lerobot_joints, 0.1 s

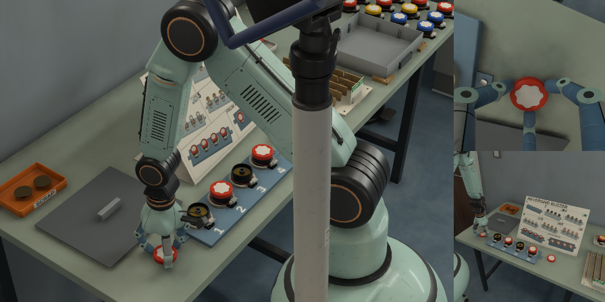R joints -11 40 126 -6 10 -63, 366 73 814, 0 0 -100, 18 98 0, 49, tips 0 -33 146, 28 16 146, -28 16 146. Torso joints 312. Base. Camera -401 899 1996, 46 -63 -62, -81 -59 1
{"j1.pos": -10.8, "j2.pos": 39.7, "j3.pos": 125.8, "j4.pos": -5.6, "j5.pos": 9.7, "j6.pos": -63.4, "grip.pos": 35, "thumb_x.pos": 0.0, "thumb_y.pos": -33.3, "thumb_z.pos": 145.9, "index_x.pos": 27.9, "index_y.pos": 16.0, "index_z.pos": 145.8, "middle_x.pos": -28.2, "middle_y.pos": 16.3, "middle_z.pos": 145.6, "t1.pos": 311.9, "forward.pos": 0.0, "left.pos": 0.0, "turn_left.pos": 0.0}

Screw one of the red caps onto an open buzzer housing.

{"j1.pos": -10.8, "j2.pos": 38.0, "j3.pos": 126.3, "j4.pos": -5.3, "j5.pos": 10.9, "j6.pos": -63.5, "grip.pos": 24, "thumb_x.pos": 0.0, "thumb_y.pos": -28.9, "thumb_z.pos": 144.9, "index_x.pos": 22.1, "index_y.pos": 12.5, "index_z.pos": 144.5, "middle_x.pos": -21.9, "middle_y.pos": 12.3, "middle_z.pos": 144.5, "t1.pos": 311.9, "forward.pos": 0.0, "left.pos": 0.0, "turn_left.pos": 0.0}
